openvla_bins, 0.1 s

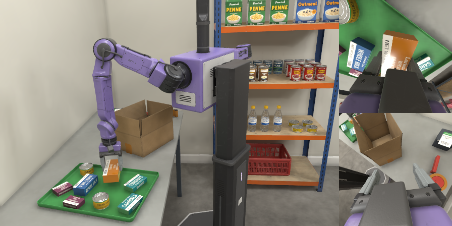R 33 -194 1896, -55 81 -18, -61 -25 75, 94. L -267 257 1367, 5 96 28, 100 -6 5, 68. Base. Camera 777, -4 -94 -35

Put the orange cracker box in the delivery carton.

128 128 128 128 128 128 254 128 128 128 128 128 128 176 128 128 128
